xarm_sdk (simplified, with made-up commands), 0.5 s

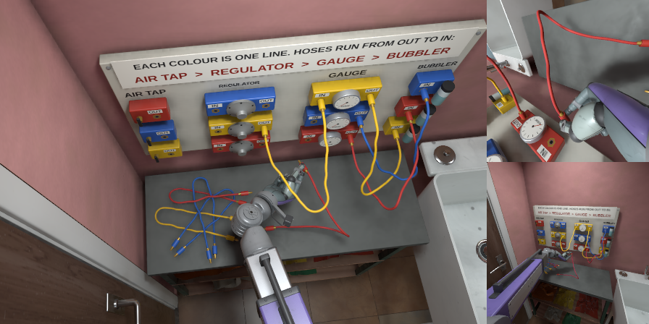R 721 -131 199, 67 -71 21, -2 -30 -95, 0, tips 14 40 122, 16 63 122, 7 32 71, -8 29 64, -17 31 56. Base. Camera 327 128 1277, 38 -9 -92, -24 -97 0
arm.set_servo_cartesian([720.7, -131.3, 198.8, -77.6, -12.1, -139.5])
arm.set_gripper_position(0)
arm.move_thumb(14.4, 39.7, 121.7)
arm.move_index(16.3, 62.7, 122.4)
arm.move_middle(7.5, 32.2, 70.5)
arm.move_ring(-7.6, 29.0, 64.0)
arm.move_little(-17.0, 31.1, 56.5)
base.move(0.0, 0.0, 0.0)

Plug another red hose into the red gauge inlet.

arm.set_servo_cartesian([745.3, -153.8, 242.3, -70.9, -10.5, -158.6])
arm.move_thumb(18.5, 65.4, 108.3)
arm.move_index(20.8, 35.1, 112.5)
arm.move_middle(7.5, 32.2, 70.8)
arm.move_ring(-7.9, 28.8, 63.4)
arm.move_little(-16.4, 31.2, 57.3)
base.move(0.1, 0.0, 0.0)
